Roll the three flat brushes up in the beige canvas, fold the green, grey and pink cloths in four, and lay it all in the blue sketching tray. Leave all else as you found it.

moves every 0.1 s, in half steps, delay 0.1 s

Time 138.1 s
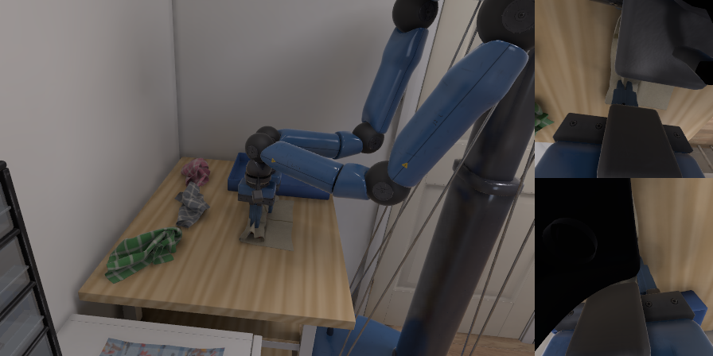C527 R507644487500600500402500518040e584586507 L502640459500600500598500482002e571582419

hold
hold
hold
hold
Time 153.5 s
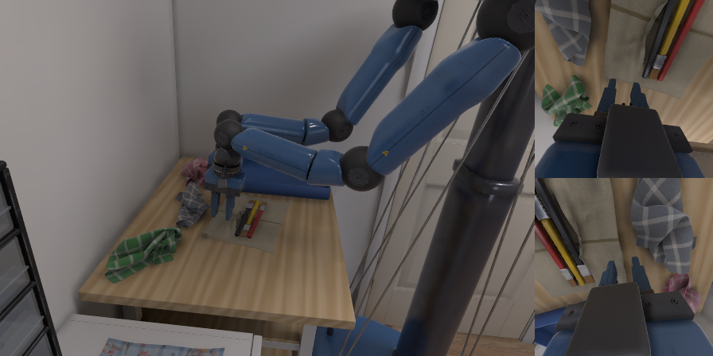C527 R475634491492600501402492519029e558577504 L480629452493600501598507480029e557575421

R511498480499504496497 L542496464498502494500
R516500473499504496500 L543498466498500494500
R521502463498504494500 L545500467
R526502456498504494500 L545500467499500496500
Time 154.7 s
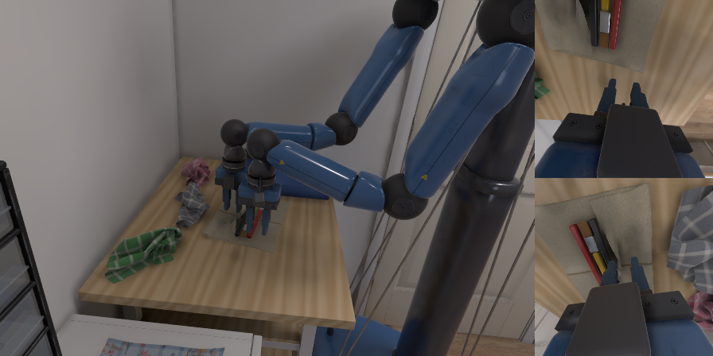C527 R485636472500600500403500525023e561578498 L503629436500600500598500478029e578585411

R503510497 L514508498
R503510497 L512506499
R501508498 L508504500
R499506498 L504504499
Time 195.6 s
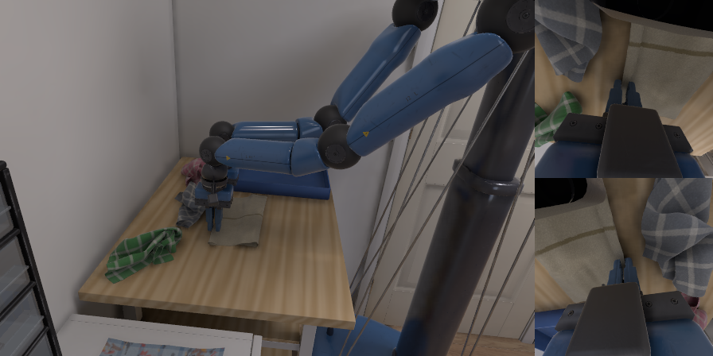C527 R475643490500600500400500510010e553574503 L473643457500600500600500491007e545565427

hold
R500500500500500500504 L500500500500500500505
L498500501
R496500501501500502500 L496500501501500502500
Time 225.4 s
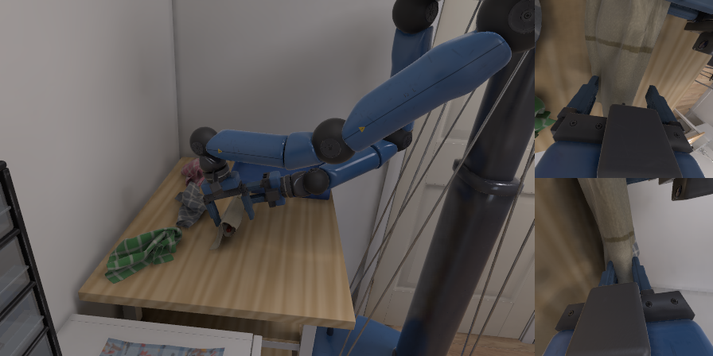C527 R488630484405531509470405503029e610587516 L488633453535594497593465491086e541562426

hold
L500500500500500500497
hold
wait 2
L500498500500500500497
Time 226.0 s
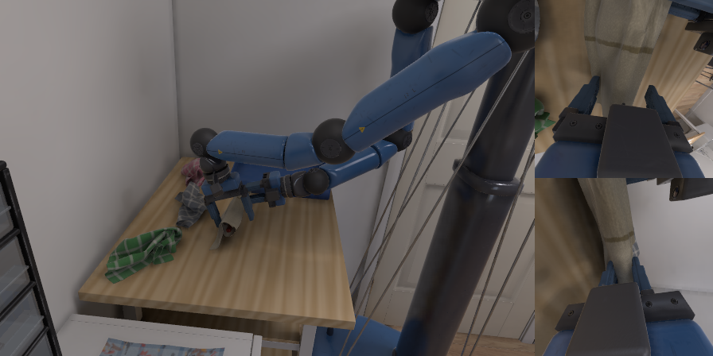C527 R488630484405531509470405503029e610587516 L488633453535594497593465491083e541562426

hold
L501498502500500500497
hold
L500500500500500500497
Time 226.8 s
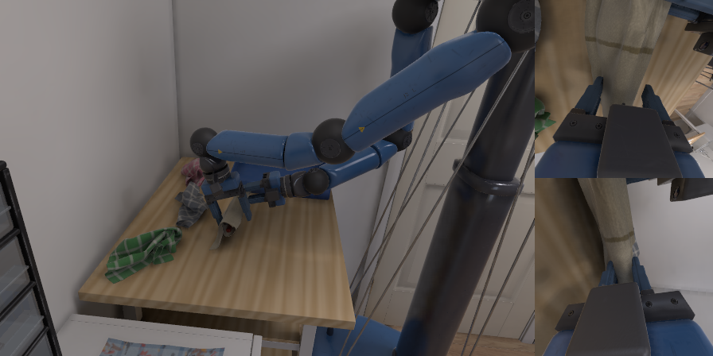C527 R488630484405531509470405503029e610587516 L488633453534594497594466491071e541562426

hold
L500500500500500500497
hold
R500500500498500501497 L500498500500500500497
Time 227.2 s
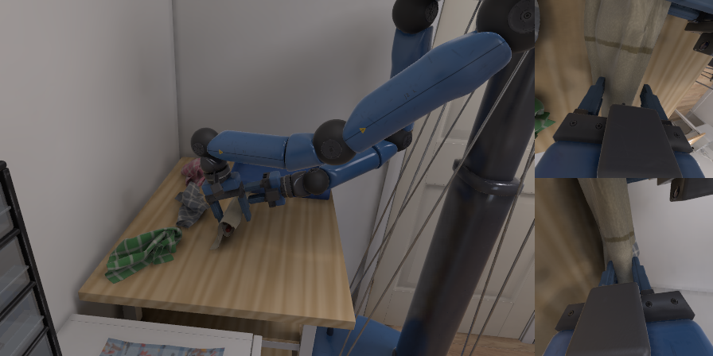C527 R488630484405531509470405503029e610587516 L488633453534594497594466491065e541563426

hold
L500498500500500500497
L500500500
R500498500500500500497 L500500500500500500496
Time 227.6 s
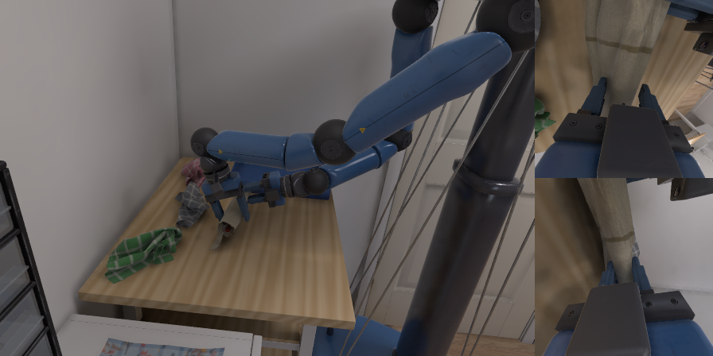C527 R488630484405531509470405503029e610587516 L488633453534594497594466491059e541563426

hold
L500500500500500500497
hold
L502498499500500500497
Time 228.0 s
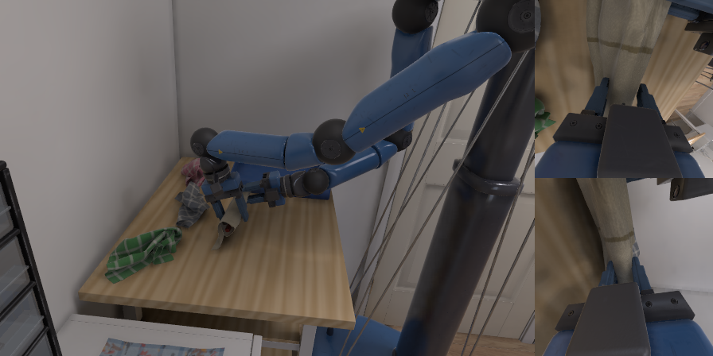C527 R488630484405531509469405503029e610587516 L488633453534594497594466491052e541562426

R502500499500500500497
L500500500500500500497
hold
R500498500 L500500500500500500496
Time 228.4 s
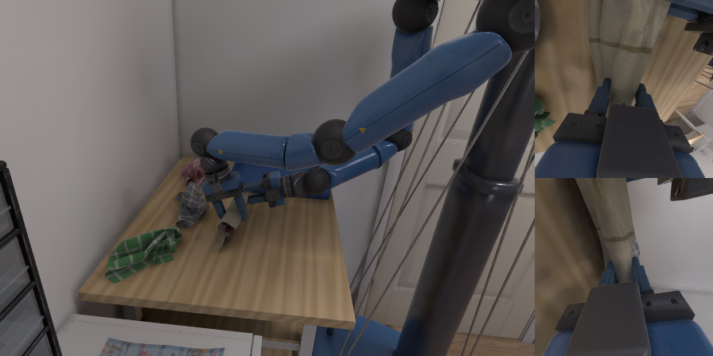C527 R488630484405531509469405503029e610587516 L488633453534594497594466491046e541562426

hold
L500498500500500500497
hold
L500500500500500500497
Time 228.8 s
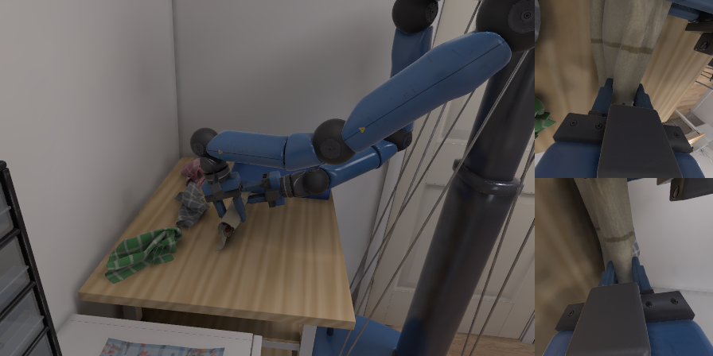C527 R488630484405531509469405503029e610587516 L488633453534594497593466491039e541562426

hold
R500500500501500502497 L500498500500500500497
R500498500501500502497
R502498499500500500500
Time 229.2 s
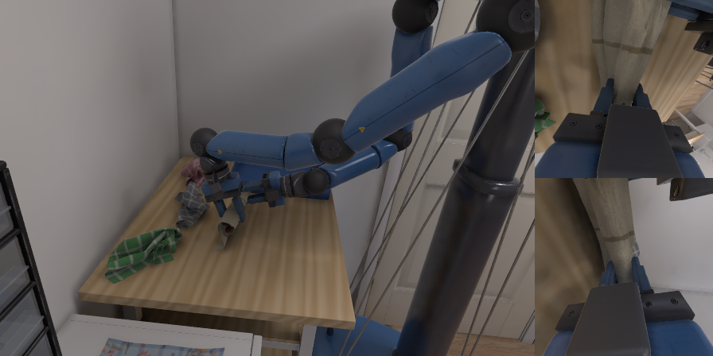C527 R488630484405530509470405503029e610587516 L488633453534594497593465491036e541562426

L502500499498498501497
hold
L500500500500500500497
L500500500501500502497
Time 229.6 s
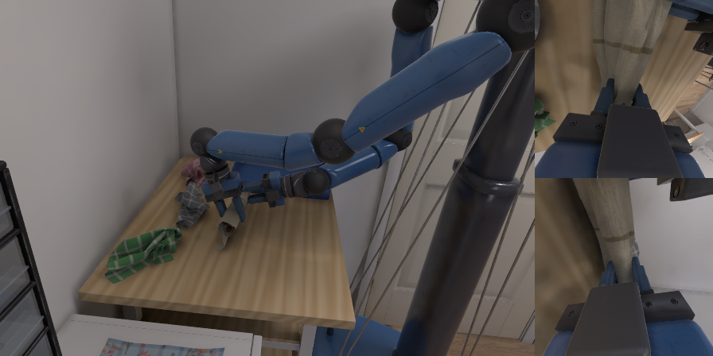C527 R489630484405530509470405503029e610587516 L488633453534594496593465492035e541562426

L500500500501498502497
hold
L500500500500500500497
L500500500500500500497
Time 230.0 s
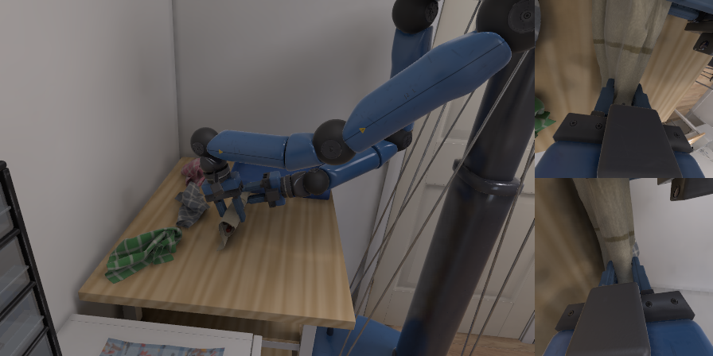C527 R488630484405530509470405503029e610587516 L488633453534594497594466491034e541563426

L500500500500498500497
hold
L500500500498500501497
L500500500498500501497
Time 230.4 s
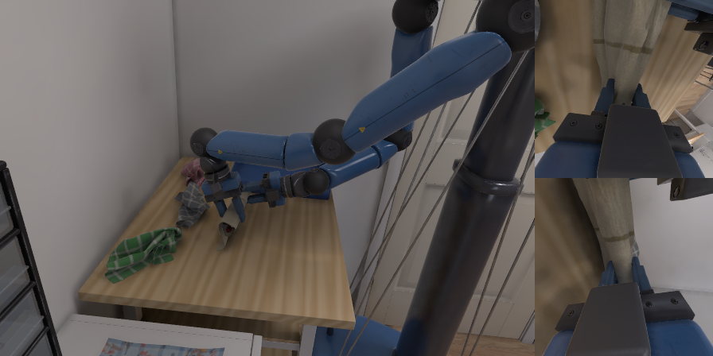C527 R488630484405530509470405503029e610587516 L488633453534594497593465491034e541562426

L500500500500498500497
hold
L500500500501500502497
L500500500501500502497
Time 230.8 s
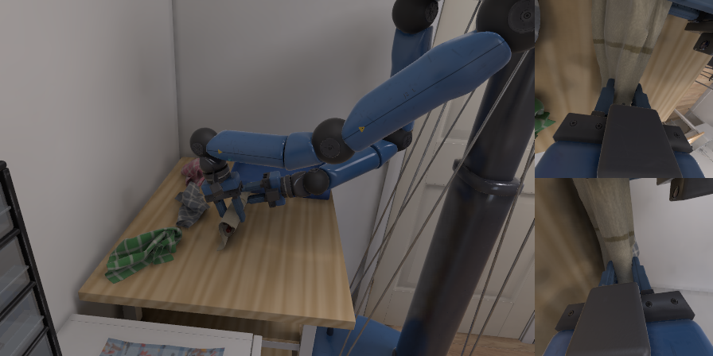C527 R488630484405530509470405503029e610587516 L488633453535594497593465492033e541562426

R500500500 L502500499500498500497
L501500502500498500497
L501500502500500500497
L500498500500500500497
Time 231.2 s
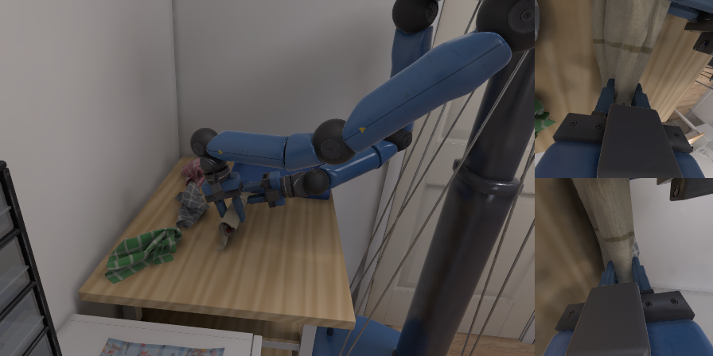C527 R488630484405530509470405503029e610587516 L488633453534594497593465491033e541562426

L500498500500498500497
L500500500500498500497
hold
L500498500499498502497
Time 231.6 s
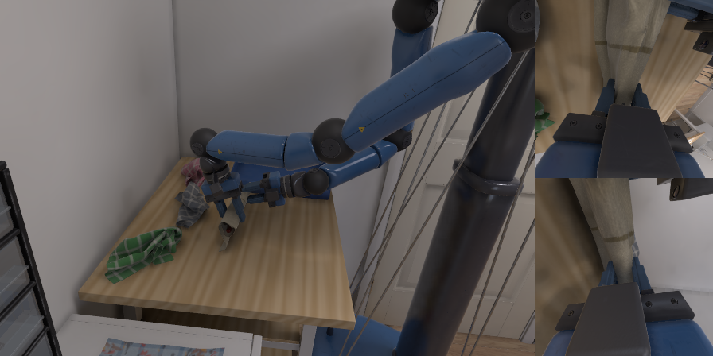C527 R488630484405530509470405503029e610587516 L488633453535594497593465491033e541562426

hold
L501500502500500500500
hold
L500500500500498500497
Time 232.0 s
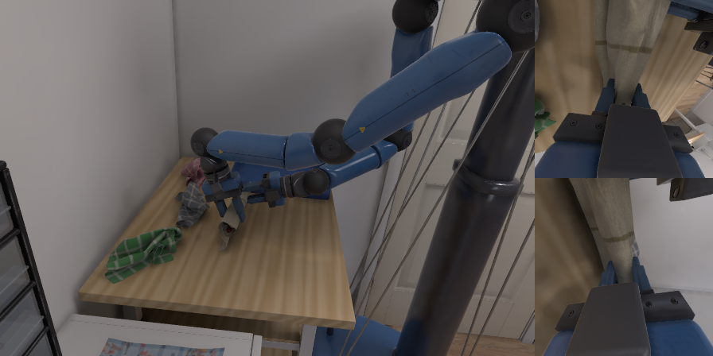C527 R488630484405530509470405503029e610587516 L488633453534594496593465491033e541562426

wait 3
L500498500500500500497
hold
L500500500501498502497
hold
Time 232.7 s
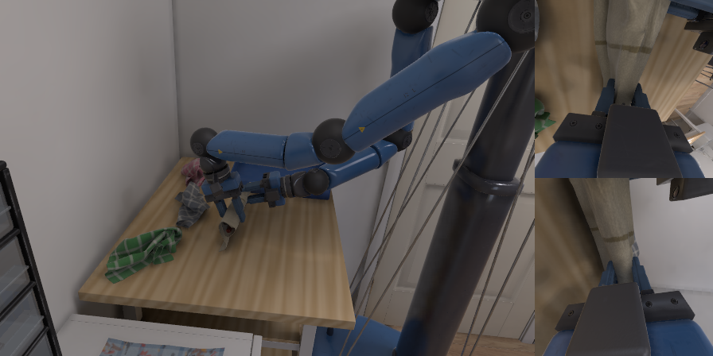C527 R488630484405530509470405503029e610587516 L488633453534594496593465491033e541562426

L500498500500498500497
hold
L501500502500500500497
L501500502500500500497
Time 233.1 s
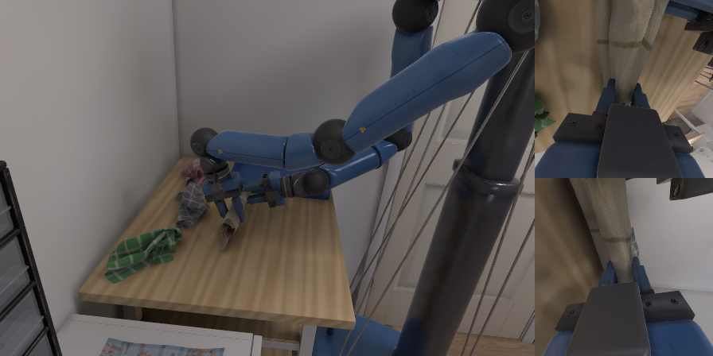C527 R488630484405530509470405503030e610587516 L488633453534594497593466492031e541562426

L500498500500500500497
R500498500499500498497 L499500498500500500497
R500498500
L500498500500500500497
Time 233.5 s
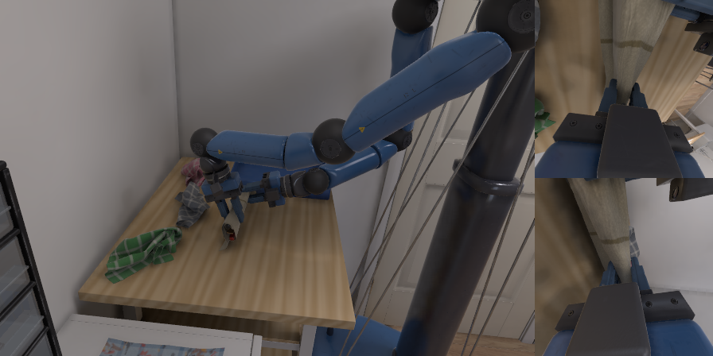C527 R488630484405531509469405503027e610587516 L488633453534594497593465491026e541562426

R500500500500500500497
L500500500498500501497
R502498499500500500497
L500500500501498502497
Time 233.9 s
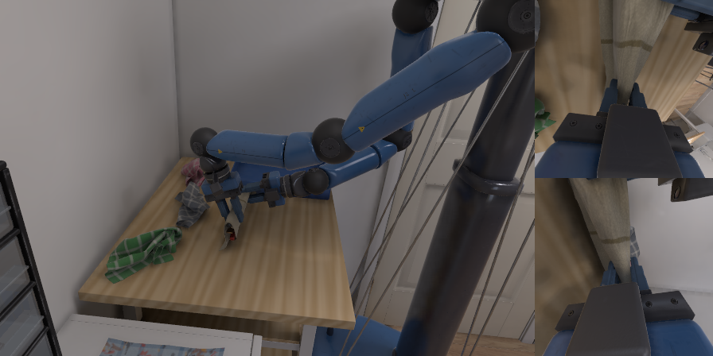C527 R488630484405531509469405503025e610587516 L488633453534594496593465491024e541562426

hold
R500498500498500501511 L502500499500500500497
hold
L500500500500498500497
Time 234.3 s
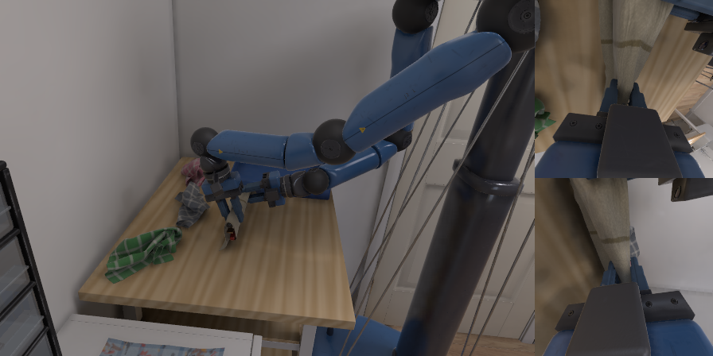C527 R488630484405531510469405503025e610587516 L488633453534594497593466491024e541562426

L500500500500498500497
R502500499498500501516 L500500500500500500497
L500500500
R502500499500500500513 L500500500498500501497
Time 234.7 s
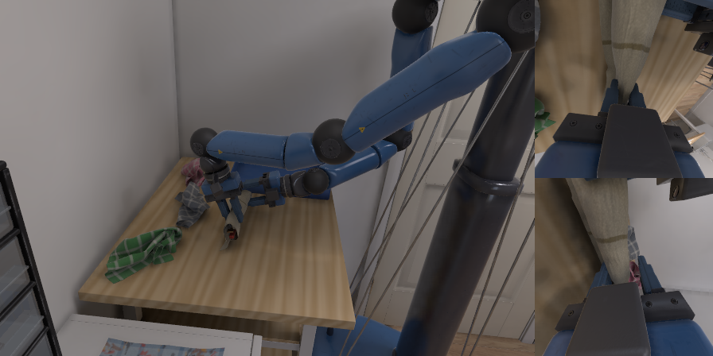C527 R488630484405531509469405504049e610587516 L488633453534594497593465491021e541562426

L500498500498500501497
L500498500500500500497
R506498500 L500500500500498500497
R518496499500500500505 L502500499500498500497
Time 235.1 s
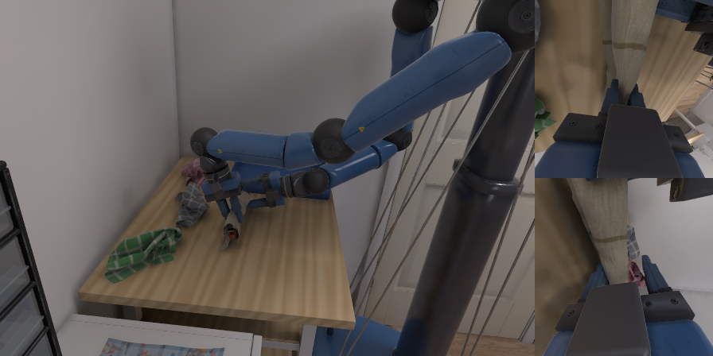C527 R489630484405531509469405503062e610587516 L488633453534594496593465491021e541562426

R530492496
R540486496499500498503 L500498500500500500497
R542484495501500496500 L500498500500500500497
R534484495499500496500
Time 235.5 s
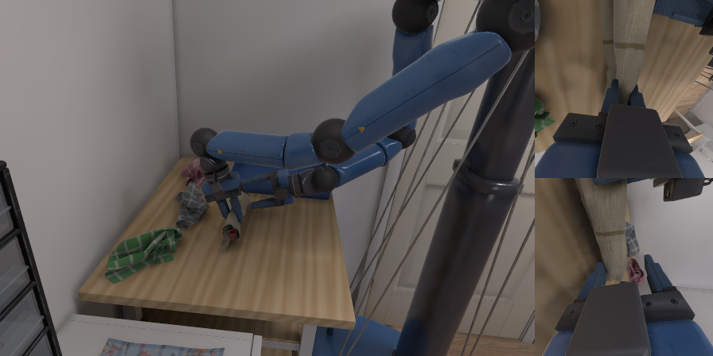C527 R496628483406532509468405503070e614586520 L488633453534594496593465492020e541562426

R520486499498500494500 L500500500501500504497
R508486500500500492503 L500500500502500506500
R500484500499500488500 L500500500501500510500
R500482500498500484500 L496498501503500518500
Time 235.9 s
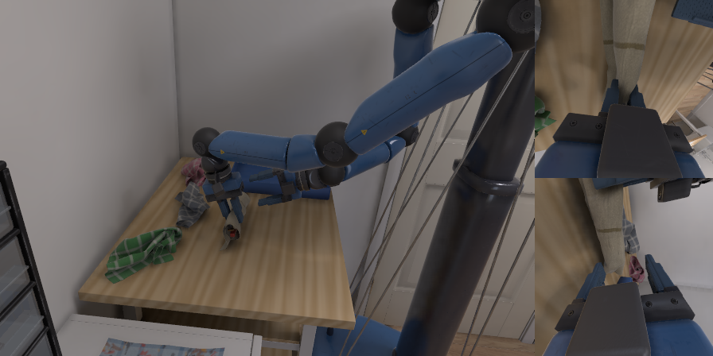C527 R500625483408537509463407504073e617586523 L488633453531595497595468492020e543564426

R502482499497500482500 L496500501502500524500
R502482499499500480503 L498500499503500528500
R502482499498500478500 L498498499504500530500
R502484499497500474500 L496498501502500532500
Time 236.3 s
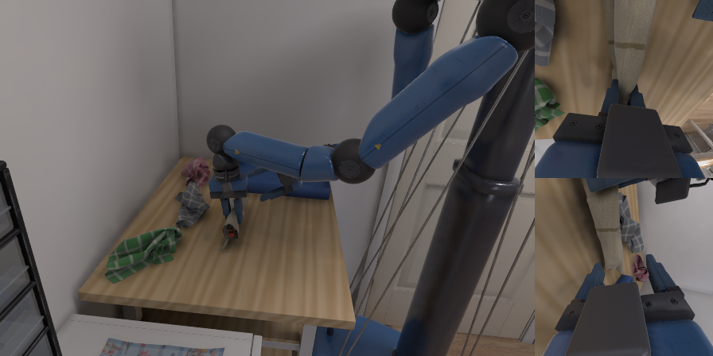C527 R500621483414551509450414505076e617586522 L487633453513599499599487491021e552572423

R502486499497500474500 L494498502503500534500
R502486499497500474504 L494498500503500534500
R502488499497500474500 L494498500502500532500
R502492499498500476500 L494498502504500530500
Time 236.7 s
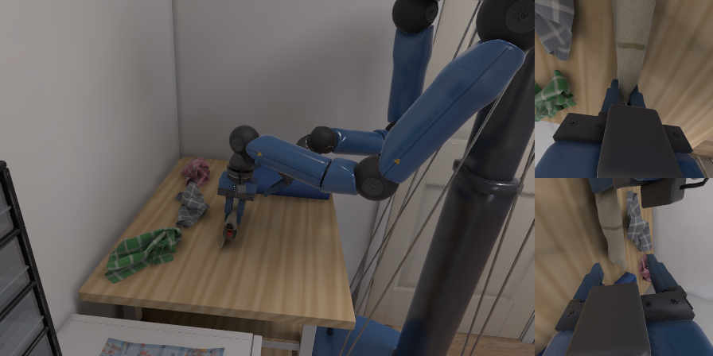C527 R500618483426567507433426507080e614587519 L486633453487599501599513491021e565579419

R500494500498500478500 L496496501504500530500
R498494501498500478500 L496496501503500528500
R496494501496500478500 L494498502503500526500
R492496500497500480503 L494498502502500524500
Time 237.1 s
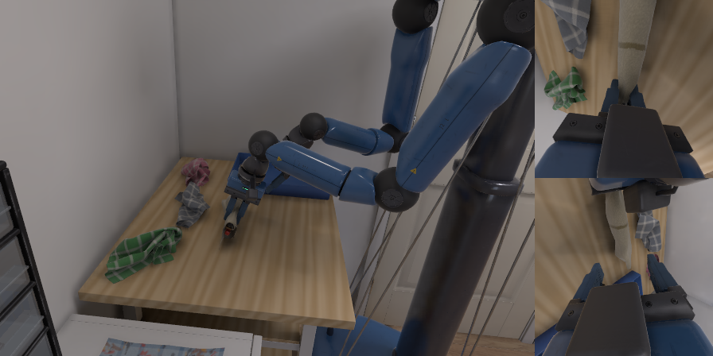C527 R500617483439579506422438508080e607588514 L485632453466594503594534491021e575583416

R488496501499500480500 L496498499502500524500
R486496502499500480504 L496498499502500524500
R484498502499502480500 L496498501504500524500
R484498502498502478500 L496498501505500526500
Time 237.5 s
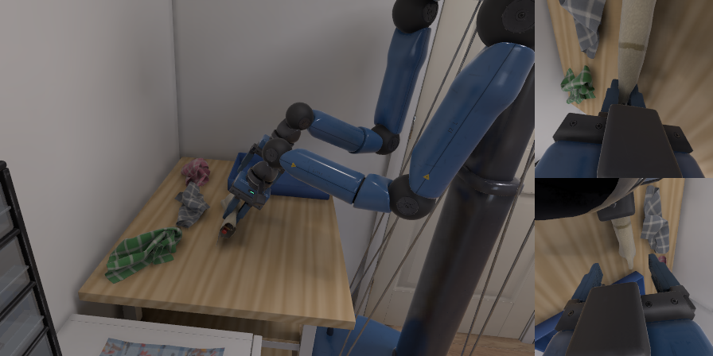C527 R497616483452587504413452508084e598588510 L484632453449586504586551491021e583586413

R482496503498500478500 L494498502503500526500
R482496503497500480500 L494498502502500524497
R484498502497500480500 L496498499502500524500
R486500502498500478500 L496496499503498526500
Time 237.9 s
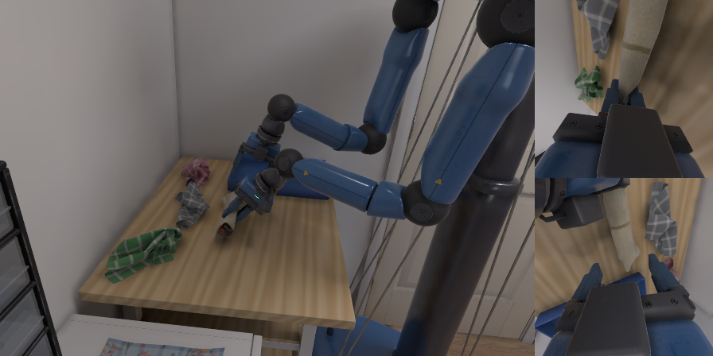C527 R494616484467594503406466510084e586587506 L483632453434575506575566493020e589587410

R486502502498500478500 L496496499503498528500
R484504502498500476500 L496498499504500530497
R484506502497500474500 L496498501502500532500
R484508502497500474500 L494496502503500534500
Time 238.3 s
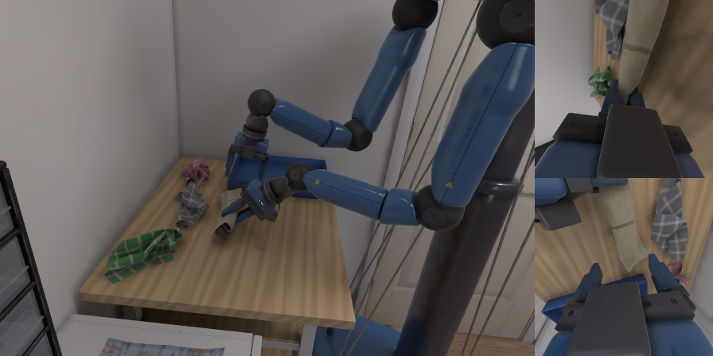C527 R490616484484599502402484510084e574584504 L482631453419559507558581495020e595588406

R486508502497500474500 L494494502503500534500
R486506502498500476500 L496498501504500532500
R488506501497500482500 L498498501503500526500
R492504500498500486500 L498496499503500518500
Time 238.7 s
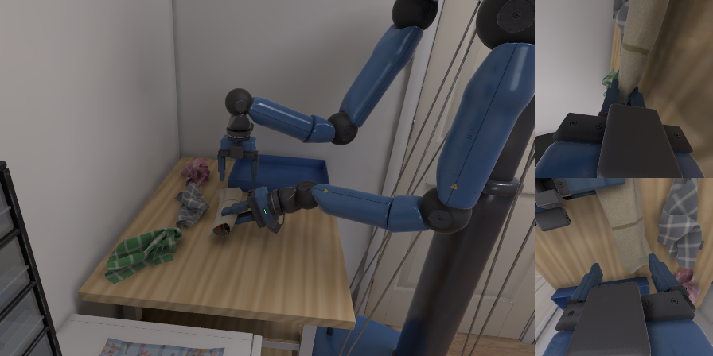C527 R487618484503600500401503510084e562579502 L480631454408537508537593496020e598588405

L500496500503500510500
R500500500499500498500 L500498500501500504500
hold
hold
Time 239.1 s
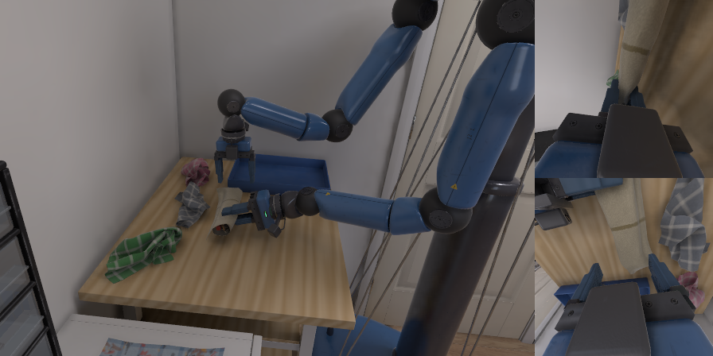C527 R486619484508600499401508510084e558577502 L480631454405531509531595497020e598588405

hold
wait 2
R490514501498500494505
R480528501499500488508
R476538502498500484500
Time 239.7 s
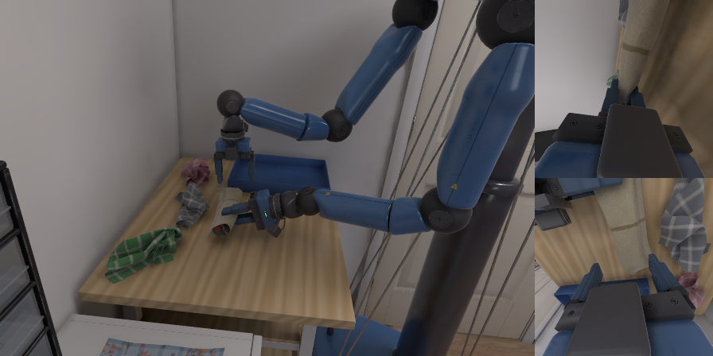C527 R485620484510599499401510510084e556576502 L480631454405531508531595497020e598588405

R480542503498500484500
R492540502498500486500
R504536499499500490500
R510536499500500492500
